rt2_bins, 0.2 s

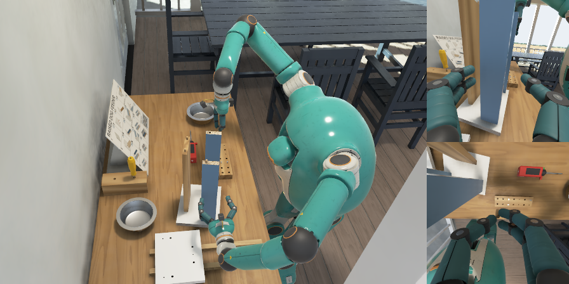R 364 -156 315, 0 0 -100, 6 -100 0, 2, tips 0 -10 145, 12 9 147, -12 7 146. L 421 140 208, 6 -100 2, -100 -6 4, 80, tips 0 49 145, 12 -48 147, -12 -47 146. Base. Camera 576 954 1283, -12 -72 -68, -99 13 4

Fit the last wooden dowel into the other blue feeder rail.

0 131 137 162 128 128 122 254 128 128 128 128 128 128 128 128 128 128 128 128 128 128 128 93 128 128 128 128 128 128 128 128 128 128 128 128
